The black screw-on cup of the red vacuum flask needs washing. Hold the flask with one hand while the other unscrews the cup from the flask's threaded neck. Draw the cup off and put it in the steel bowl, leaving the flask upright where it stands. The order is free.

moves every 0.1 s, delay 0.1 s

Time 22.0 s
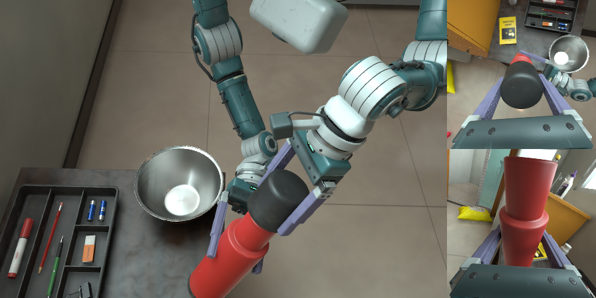C553 R506669314477509403408466519073e500627408 L521640325461591486472503596072e582607368

R466509495504498491500 L495512513513500504500
R457503494505498489500 L494515516515500505500
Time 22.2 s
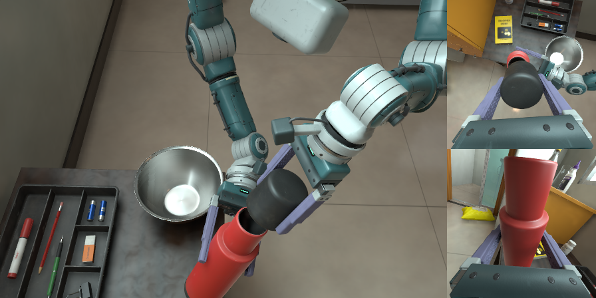C553 R500672313480514403405473516073e494627409 L520642328458591494472493596072e581608368

R452498495506498488500 L494517518517501505500
R452495497505498488500 L495517519518501504500
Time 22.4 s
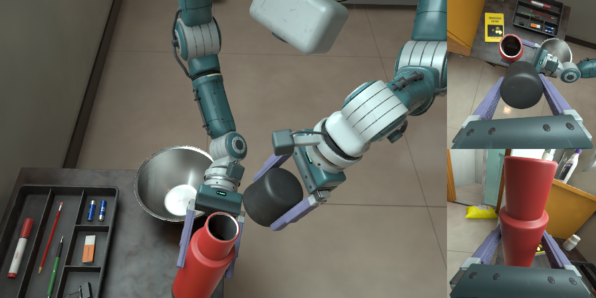C553 R489672312484521404402482513073e487628413 L519646332455589506473480594072e580608369

R455497497504499489500 L495516519518501503500
R460504496504500490500 L495516518517500503500
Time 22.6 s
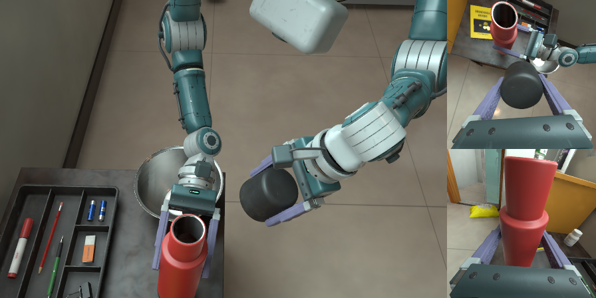C553 R480672312487526404401491511073e481627416 L518650336453586519474466590072e578608369

R471514496504500492500 L496513515514500503500
R480521498503500494500 L497511513513501503500
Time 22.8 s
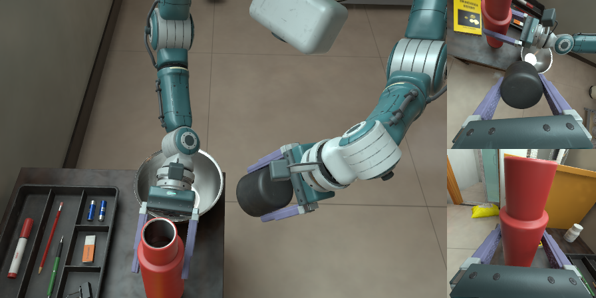C553 R473675311489530405401497510073e475626414 L517653340451583528475456586072e577608369

R489522499502500497500 L498508509510501502500
R493520499 L499505506506500501500
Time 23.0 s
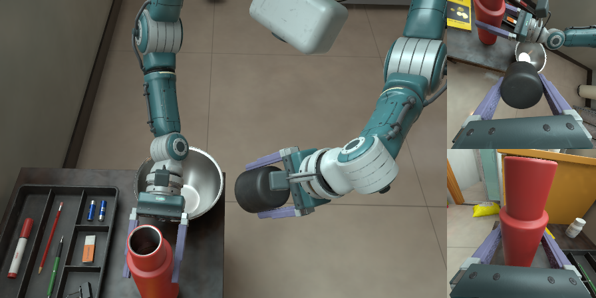C553 R470680311490531405400499510073e471625409 L517655342450579535476448582072e575607369

R497516499 L499502502503500500500
R499511499
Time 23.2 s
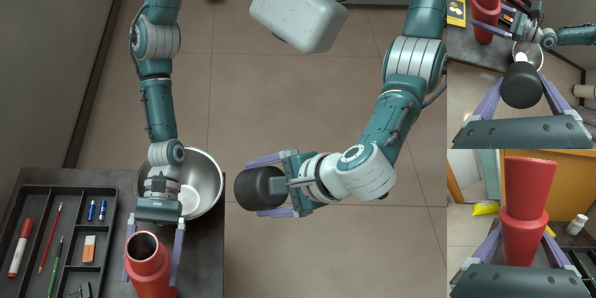C553 R470684311490531405401499510073e472624405 L517655343450578537476446581072e575606368

R499505499 L499500499
L500500499
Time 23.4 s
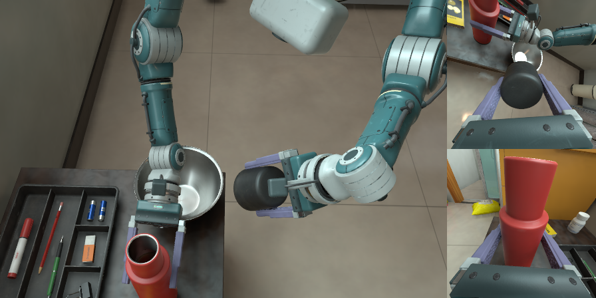C553 R470685311490532406401500510073e472624403 L516655343450578538476446581072e575606368

hold
hold
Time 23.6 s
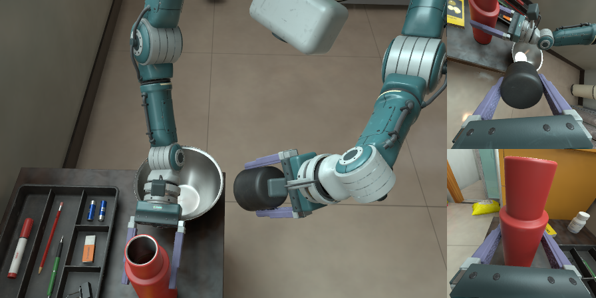C553 R470685311490531406401500510073e472624404 L516655343450578537476446581072e575606368

R500502499501500500510
hold
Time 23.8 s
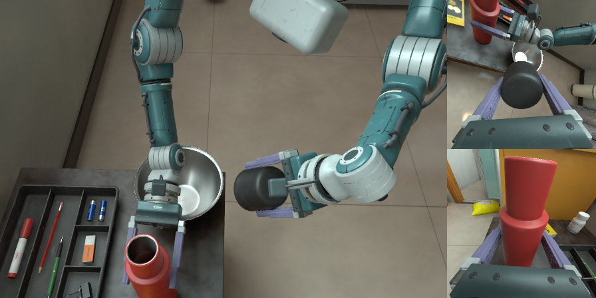C553 R470685311490531406401500510073e472624403 L516655343450578538476446581072e575606368

hold
hold
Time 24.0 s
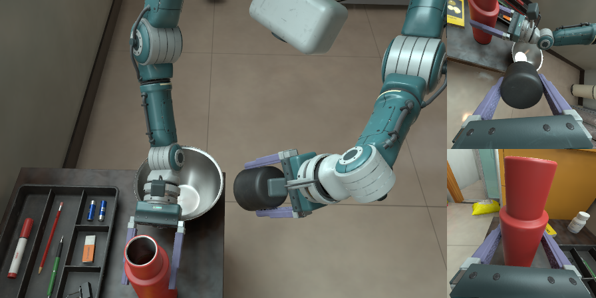C553 R470685311490532406401500510076e472624403 L516655343450578537476446581072e575606368

R500501500
hold
